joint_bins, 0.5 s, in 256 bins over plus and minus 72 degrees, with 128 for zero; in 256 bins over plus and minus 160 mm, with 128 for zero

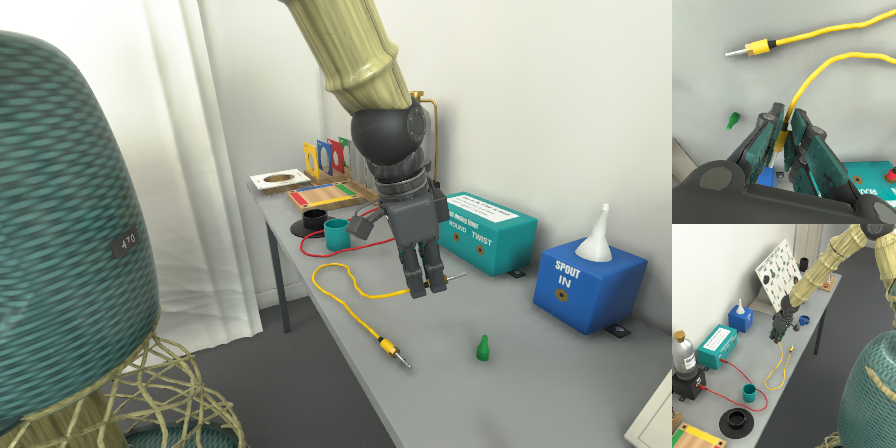R joints 150 -4 22 122 -29 -16 44, 638 -11 83, 23 8 -97, -6 100 7, 12. Torso joints 493. Camera 540 -441 365, -6 92 -39, 100 3 -7

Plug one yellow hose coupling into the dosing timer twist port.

105 129 146 96 124 89 105 0 128
